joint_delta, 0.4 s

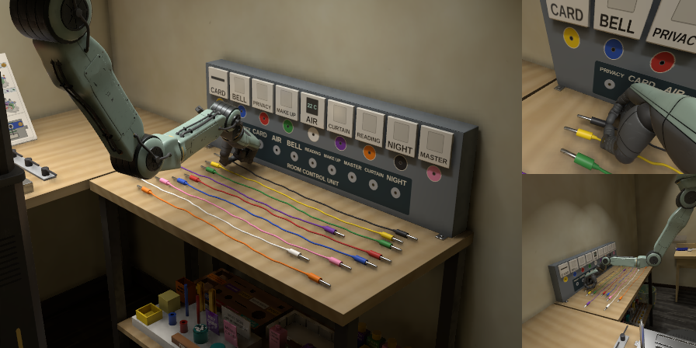R joints -17 24 71 13 -54 18, 714 276 817, -3 40 -91, 100 7 0, 0, tips 22 44 129, 26 63 131, 8 53 79, -13 49 71. Torso joints 666. Camera -502 -1263 1620, 60 70 -39, 76 -66 0

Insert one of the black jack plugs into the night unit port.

R499493533496474508501t500505498i501496497m500501497r500501497
